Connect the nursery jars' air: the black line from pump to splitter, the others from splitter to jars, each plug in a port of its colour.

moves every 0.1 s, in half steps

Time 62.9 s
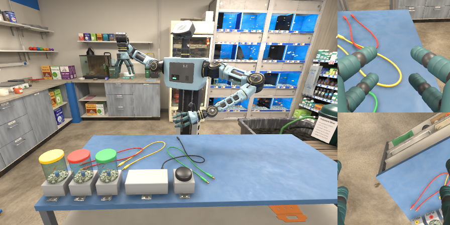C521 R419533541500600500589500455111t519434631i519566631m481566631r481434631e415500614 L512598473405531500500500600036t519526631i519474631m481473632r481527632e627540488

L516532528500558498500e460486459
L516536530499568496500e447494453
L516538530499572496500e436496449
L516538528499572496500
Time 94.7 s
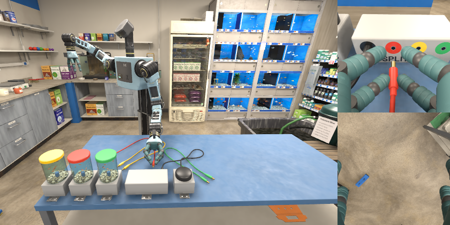C521 R314533567500600500575500433111t519434631i519566631m481566631r481434631e329500638 L484623412505533406400500494015t519516631i519484631m481488629r481511629e477591539

Le499504490
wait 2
L502500500
hold
Lm500512496r500489496
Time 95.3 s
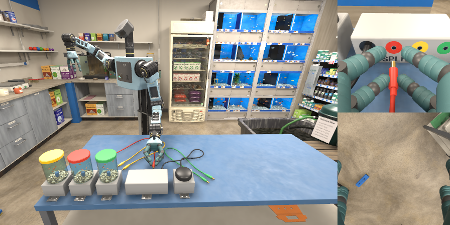C521 R314533567500600500575500433111t519434631i519566631m481566631r481434631e329500638 L484624411506533406400500494015t519516631i519484631m481488629r481511629e476592538

Lm500520489r500481489
hold
hold
Lm500519489
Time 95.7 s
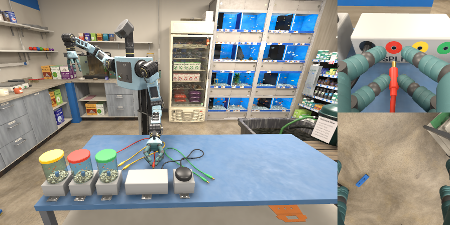C521 R314533567500600500575500433111t519434631i519566631m481566631r481434631e329500638 L484624411506533406400500494015t519516631i519484631m481489629r481511629e476592538

hold
Lr500480489
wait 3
L503500492
L502498484500502500500
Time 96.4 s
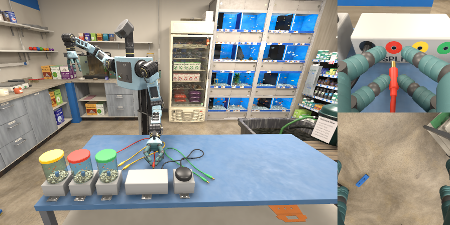C521 R314533567500600500575500433111t519434631i519566631m481566631r481434631e329500638 L484624411506533406400500494015t519516631i519484631m481489629r481511629e476592538

L503498477
L504498473
L505498475
L503498477
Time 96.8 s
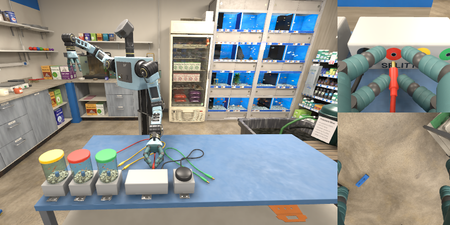C521 R314533567500600500575500433111t519434631i519566631m481566631r481434631e329500638 L484624407505533406400500495015t519516631i519484631m481489629r481511629e478593534

L501498482
L502498484
L502498486502502500500
L502498488504502501500
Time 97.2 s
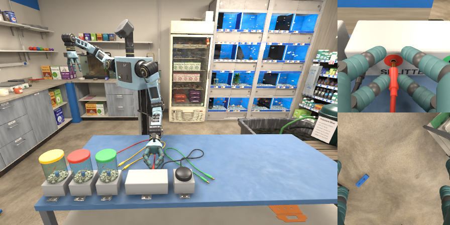C521 R314533567500600500575500433111t519434631i519566631m481566631r481434631e329500638 L484624404505533406400500495015t519516631i519484631m481489629r481511629e478593531

L503498490506500501500
L502498488508500501500
L504496485
L503498481
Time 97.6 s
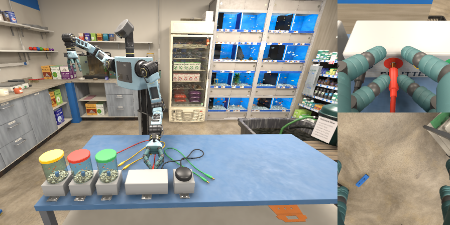C521 R314533567500600500575500433111t519434631i519566631m481566631r481434631e329500638 L484624403504537407400500495015t519516631i519484631m481489629r481511629e479593529

L503500479
L503500479
hold
hold
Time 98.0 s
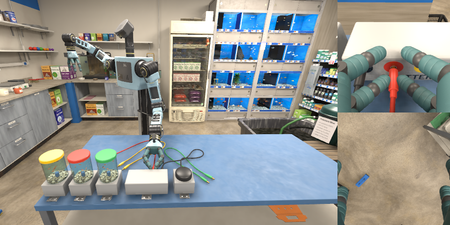C521 R313533568500600500575500433111t519434631i519566631m481566631r481434631e329500638 L485623401504537407400500495015t519516631i519484631m481489628r481511628e479594527

hold
hold
L501502496500500500500m500514493r500485493
L503500504m500505498r500495498
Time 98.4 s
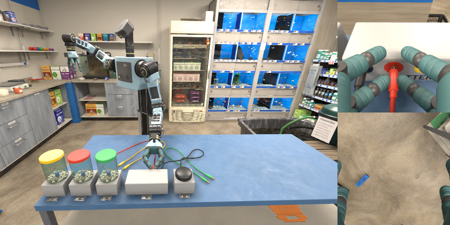C521 R314533568500600500575500433111t519434631i519566631m481566631r481434631e329500638 L485623401504538407400500495015t519516631i519484631m481489628r481511628e479594527

Lt500501500i500499500m500499500r500501500
L503500504t500504500i500496500m500497500r500503500
L501502508i500497500
L500502512496498501500
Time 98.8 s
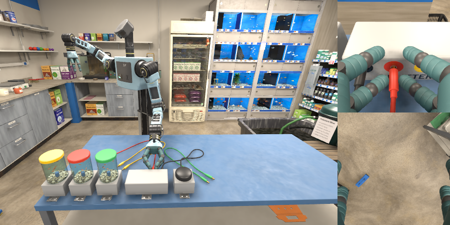C521 R314533567500600500574500433111t519434631i519566631m481566631r481434631e329500638 L485623402504538408400500495020t519518631i519482631m481486628r481514628e479593528

L501502518494498499500m500501500
L501502522492498499500t500501500i500499500m500499501r500502501
L501502520492498499500m500497502r500504502
L501504518m500495502r500505502
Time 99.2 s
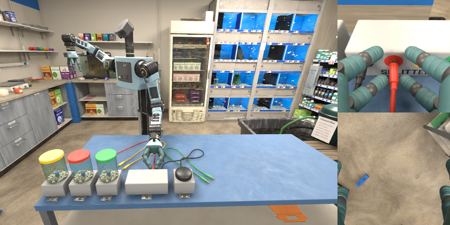C521 R314533567500600500574500433111t519434631i519566631m481566631r481434631e329500638 L484624404505535406400500495022t519520631i519481631m481486629r481515629e477593531

Li500499500m500495502
L501502508r500503501
L501500504498500500500r500502501
hold
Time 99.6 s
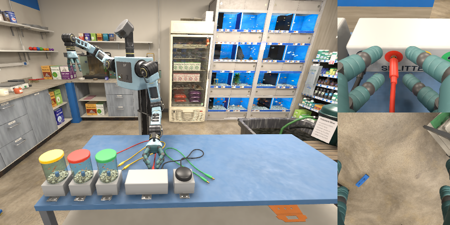C521 R314533567500600500575500433111t519434631i519566631m481566631r481434631e329500638 L484624406506533406400500494024t519520631i519480631m481481631r481519631e476593533

Lm500499500
hold
Lm500508500r500492500
Lm500526489r500474489
hold
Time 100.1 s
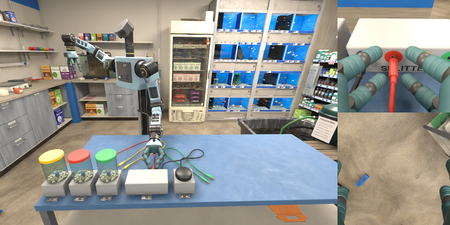C521 R314533567500600500575500433111t519434631i519566631m481566631r481434631e329500638 L484624406506533406400500494024t519520631i519480631m481488630r481512630e476593533

Lm500524486r500476486
L502500502m500524485r500476485
hold
hold
Lr500477486
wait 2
L503498495
L503498490
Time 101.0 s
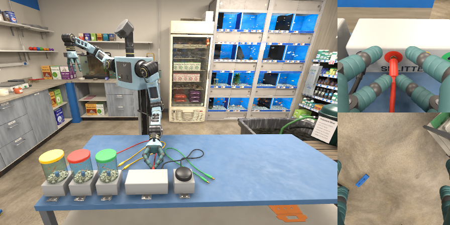C521 R314533567500600500575500433111t519434631i519566631m481566631r481434631e329500638 L484624406506533406400500494024t519520631i519480631m481491628r481509628e476593533

L503498479
L504498471
L505500461
L506502455
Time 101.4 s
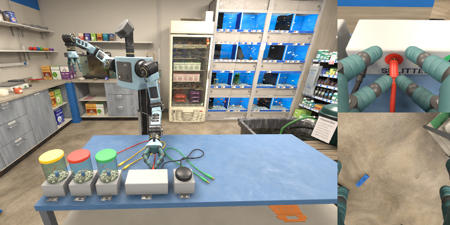C521 R313533568500600499575499433111t519434631i519566631m481566631r481434631e329500638 L485624405506534406400500494024t519520631i519480631m481491627r481509627e477593531

L505502451
L503504451
L504504455
L502504459
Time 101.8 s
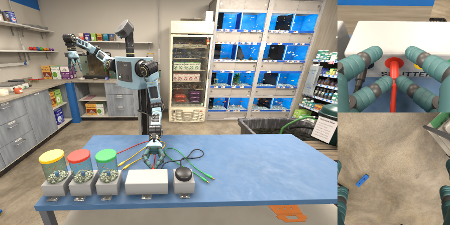C521 R314533569500600499575499433111t519434631i519566631m481566631r481434631e329499638 L485624403506535406400500494024t519520631i519480631m481492626r481510626e477594528

L502504471
L502502486
L500502498
L499500506
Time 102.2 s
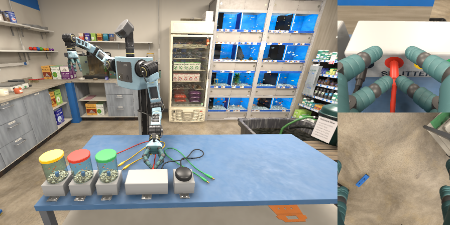C521 R314533567500600500574500433111t519434631i519566631m481566631r481434631e329499638 L485624403505534406400500494024t519520631i519480631m481492626r481509626e477594529

L499500510
L499500510
L499500510
Lm500524486
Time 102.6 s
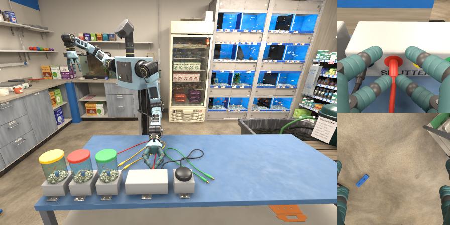C521 R314533566500600500574500433111t519434631i519566631m481566631r481434631e329500638 L484624404506533406400500494024t519520631i519480631m481491628r481509628e476593531

hold
hold
R503488504t500506500i500494500m500494500r500506500 L501500508t500505500i500495500m500503498r500498498
R503478504t500512500i500488500m500488500r500512500 L501500510t500506500i500494500m500478503r500522503
R503478504t500512500 L501492518m500475503r500525503
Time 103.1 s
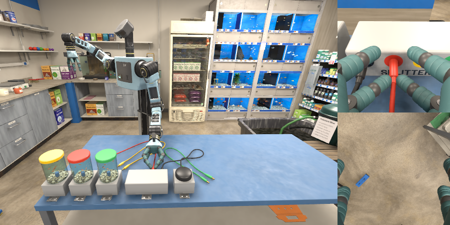C521 R314532567500600500574500433109t519437631i519563631m481563631r481437631e329499638 L484624404506532406400500494028t519522631i519478631m481490628r481510628e476593532

Rt500511500i500489500m500489500r500511500 L497480525m500477503
Rt500511500i500489500m500489500r500511500 L489466534m500493501r500506501
R502496500t500511500i500489500m500489500r500511500 L476452544500502500500m500502500r500497500
R502498500t500511500i500489500m500489500r500511500 L453440553500518500500m500505500e534476558
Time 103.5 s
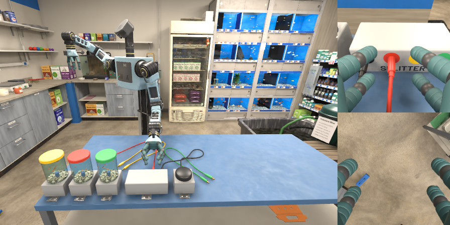C521 R314530567500600500575500433081t519452631i519549632m481549632r481451632e330498638 L483621409506533406400500494036t519526631i519474631m481469631r481531631e475592537

Rt500511500i500489500m500489500r500511500 L431430556500536500500m500504500
Rt500511500i500489500m500489500r500511500 L413432555500554500500r500498500
Rt500512500i500489500m500489500r500511500 L398438549500566502500
Rt500507500i500489500m500489500r500511500 L385448543500570502500
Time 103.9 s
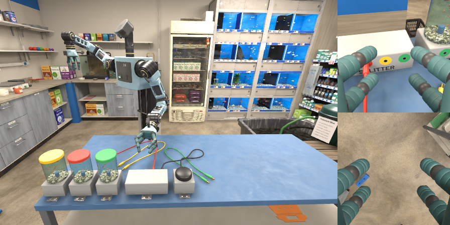C521 R314530567500600500575500433052t519467631i519536632m481536632r481464632e330498638 L470608418485532407401501516036t519526631i519474631m481473631r481527631e490586544

Rt500505500i500495500m500495500r500505500 L374454536500572502500
Rt500504499i500494499m500494499r500506499 L365460533502570502500
Rt500507498i500492498m500492498r500508498 L359462528502568500500
Rt500518494i500473491m500473491r500527491 L356464525502562500500
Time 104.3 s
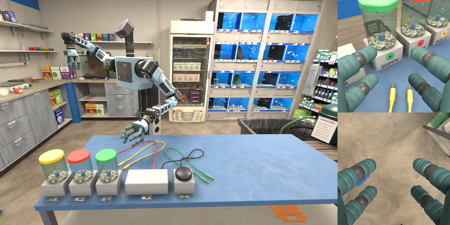C521 R314530567500600500575500433039t519473631i519529631m481529631r481471631e330498638 L452602422456533417412500547036t519526631i519474631m481474631r481526631e511576534

Rt500506499i500490498m500490498r500510498 L355466521500556500500e551466374
Rt500495502i500504502m500504502r500496502 L359468518500548502500
Ri500513504m500513504r500487504 L365472515500540500500
L380476511500532500500
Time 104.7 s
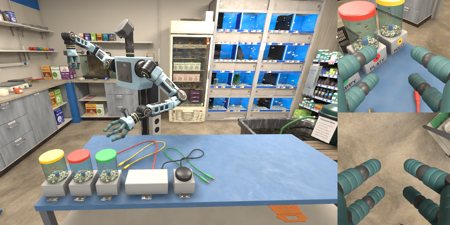C521 R314530567500600500575500433028t519476631i519521630m481521630r481479630e330498638 L426596426432533434431500572036t519526631i519474631m481474631r481526631e516574517

L396480507500524500500
L418484506500518500500
L438486505500512500500
L462490503500508500500
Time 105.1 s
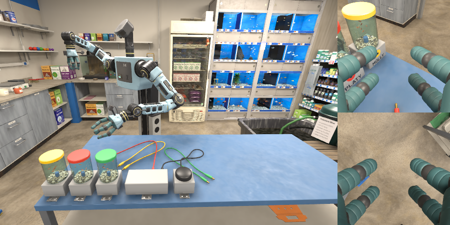C521 R314530567500600500575500433035t519474631i519526631m481526631r481474631e330498638 L412594427426533442438500579036t519526631i519474631m481474631r481526631e511577507

hold
hold
hold
hold
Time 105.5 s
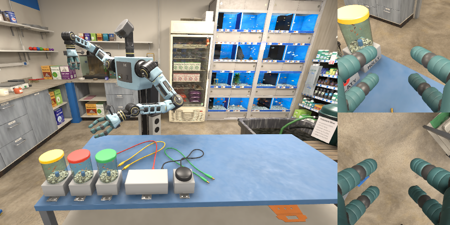C521 R314530567500600500575500433035t519474631i519526631m481526631r481474631e330498638 L408593427424533444440500580036t519526631i519474631m481474631r481526631e510578506

L502500500
hold
R500500502
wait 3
B500500501
B498502509
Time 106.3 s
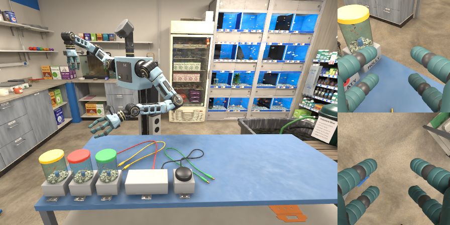C521 R313530567500600500575500433035t519474631i519526631m481526631r481474631e330498638 L408593427424533444440500580036t519526631i519474631m481474631r481526631e510578505

B495506523
B492511540
B490515554
R510496499 B488517564
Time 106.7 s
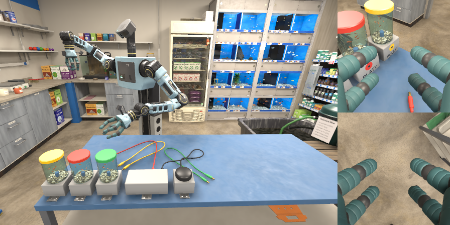C521 R319530554500600500581499441035t519474631i519526631m481526631r481474631e328498626 L428593425431533436432500573036t519526631i519474631m481474631r481526631e521578513

B486518569
B486518570
B487517565
B489515557
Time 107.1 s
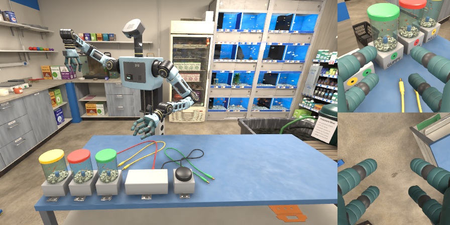C521 R333530533500600500590500457035t519474631i519526631m481526631r481474631e329498604 L464593425443533425420500560036t519526631i519474631m481474631r481526631e541578532

B491512544
B494508529
B497503514
B499503511
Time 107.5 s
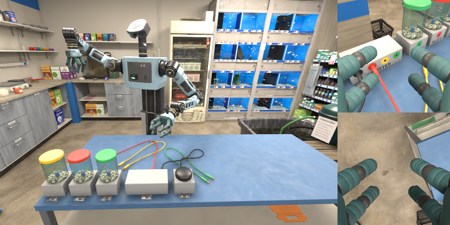C521 R345530521500600500595500468035t519474631i519526631m481526631r481474631e331498593 L487593429452533419414499551036t519526631i519474631m481474631r481526631e549578542

B499507522
B497514540
B495518555
B494522565
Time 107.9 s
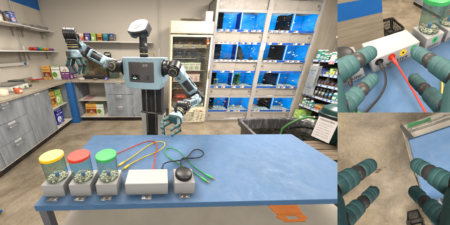C521 R353531510501600500597499478035t519474631i519526631m481526631r481474631e335498580 L505593433461533414409500541036t519526631i519474631m481474631r481526631e556578551

B494523570
B494524569
B495521564
B496518555
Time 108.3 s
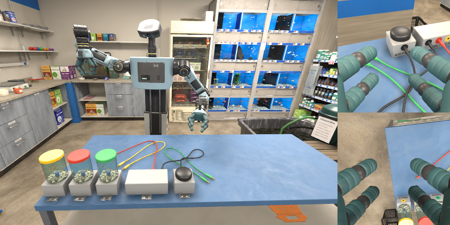C521 R377530493500600500600500495035t519474631i519526631m481526631r481474631e346498556 L539593444477533408403500525036t519526631i519474631m481474631r481526631e569578572

B497513541
B498508524
hold
hold
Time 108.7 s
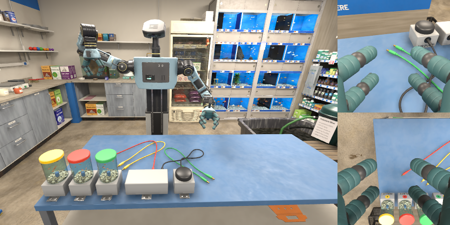C521 R391530485500600500600500506035t519474631i519526631m481526631r481474631e351498547 L558593454486533407401499514036t519526631i519474631m481474631r481526631e572578581

hold
hold
hold
hold
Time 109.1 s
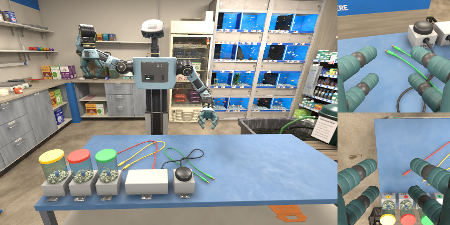C521 R389530485500600500600500506035t519474631i519526631m481526631r481474631e351498547 L556593453486533407401500514036t519526631i519474631m481474631r481526631e572578581

hold
R505502505503496493500
R513510508507490481500
R530516514513480462500e487534494
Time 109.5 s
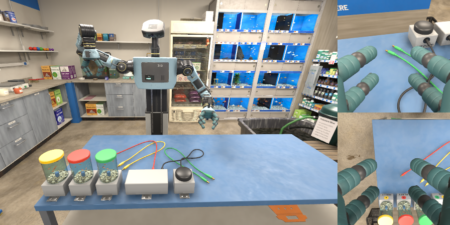C521 R391531485503600502600497507035t519474631i519526631m481526631r481474631e351499547 L556593454486533407401500514036t519526631i519474631m481474631r481526631e572578581

R549518521518470441500e481552495
R566514527521458418500e478570489
R579500531519450394500e476592487
R587478530514444369500e479610481
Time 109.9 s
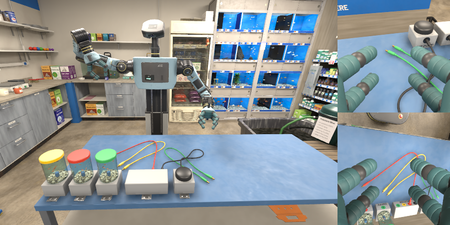C521 R401533489539591516588458524036t519474631i519526631m481526631r481474631e348509545 L556593454486533407401500514036t519526631i519474631m481474631r481526631e572578581

R584448524506442346500e485626480
R569416514497446323500e496642470
R536390497490458303500e510660468
R492374471488476288500e527672464
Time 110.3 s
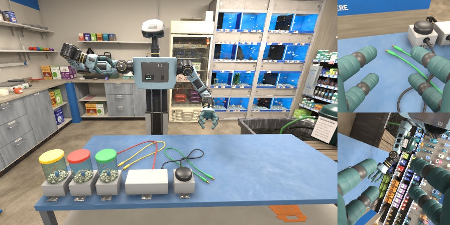C521 R414521493588530538514409540036t519474631i519526631m481526631r481474631e346529541 L556593454486533407401500514036t519526631i519474631m481474631r481526631e572578581

R439378440490498275500e547678461
R389408403501520269500e569676458
R352462366522542271500e591672457
R336536329547556279500e613662458
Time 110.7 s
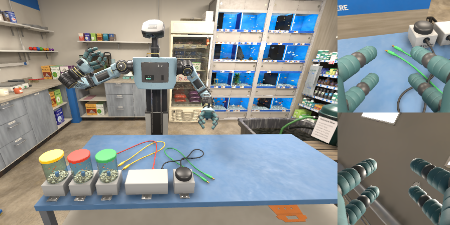C521 R400502480560429536422456545036t519474631i519526631m481526631r481474631e355556535 L556593454486533407401500514036t519526631i519474631m481474631r481526631e572578581

R351616305576562295500e632648459
R393692291603558316500e646630463
R460754292624546339500e657610466
R537792305640528363500e662590471
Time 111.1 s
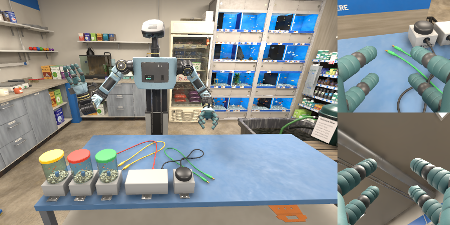C521 R378524448467406488428517567036t519474631i519526631m481526631r481474631e376578528 L556593453486533407401500514036t519526631i519474631m481474631r481526631e572578581

R602806336643506385500e657570480
R621800388629492397500e638552492
R617784441608486406500e612538506
R603758483589488413500e589528514
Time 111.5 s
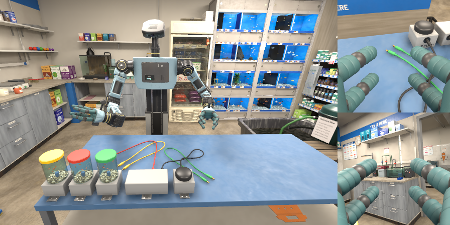C521 R392572425426466442437505577036t519474631i519526631m481526631r481474631e398587526 L557593453486533407401500514036t519526631i519474631m481474631r481526631e572578581

R596726510576492423500e573520516
R591688525563494434500e561514516
R581646531551494448500e548510513
R564606527537496462500e534506509
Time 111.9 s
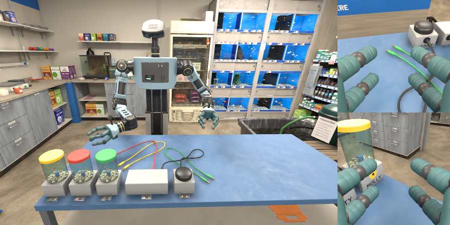C521 R406606427425518436435501576036t519474631i519526631m481526631r481474631e409590528 L557593454486533407401500514036t519526631i519474631m481474631r481526631e572578581

R543564520525496476500
R522532511
hold
hold
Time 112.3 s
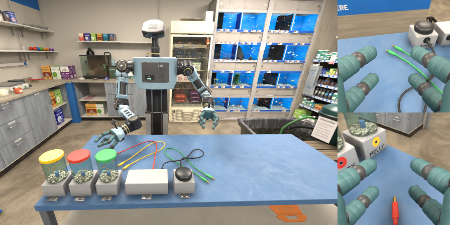C521 R412615429429532437434500575036t519474631i519526631m481526631r481474631e411591529 L557593454486533407401500514036t519526631i519474631m481474631r481526631e572578581

R498500502500500498500
R498500502
hold
R498502502t500506500i500493500m500493500r500507500
R496512503i500489500m500489500r500511500
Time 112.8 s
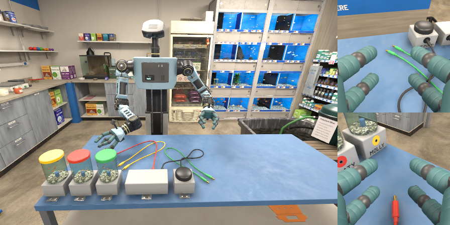C521 R412615429429532437434500575031t519477631i519524631m481524631r481476631e411591529 L557593454486533407401500514036t519526631i519474631m481474631r481526631e572578581

R496526503500498500500t500506500i500495500m500495500r500505500
R497544505t500506500i500495500m500495500r500505500
R497556505500496500500t500506498i500492497m500492497r500508497
R497562505t500521490i500468484m500468484r500532484
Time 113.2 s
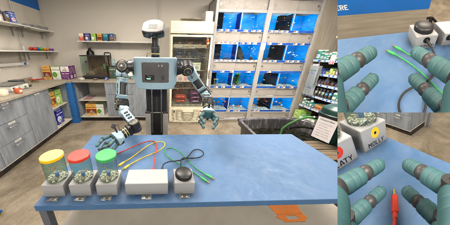C521 R411622429430532436433500574014t519484630i519515630m481515630r481485630e412591530 L557593454486533407401500514036t519526631i519474631m481474631r481526631e572578581

R496560503t500510496i500485494m500485494r500515494
R498554502t500519491i500474484m500474484r500526484
R498544502t500492504i500512505m500510504r500490504
R498532502i500513505m500511504r500489504
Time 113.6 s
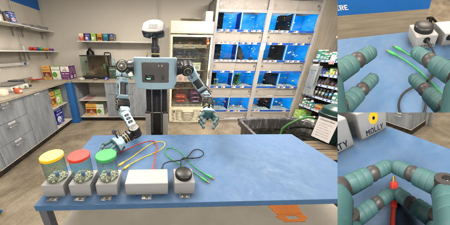C521 R411630430430532436432500574000t519492627i519504626m481506627r481494627e413591529 L557593454486533407401500514036t519526631i519474631m481474631r481526631e572578581

R498520502
R496514503m500508503r500492503
Rm500503502r500497502
Ri500501501
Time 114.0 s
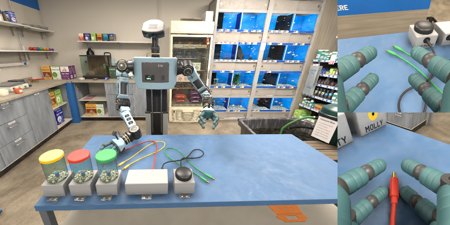C521 R412632430430532436432500574015t519484631i519516631m481515631r481485631e414590528 L557593454486533407401500514036t519526631i519474631m481474631r481526631e572578581

hold
Rm500502501
Ri500499500
Rm500490498r500510498
Rm500480491r500519491
hold
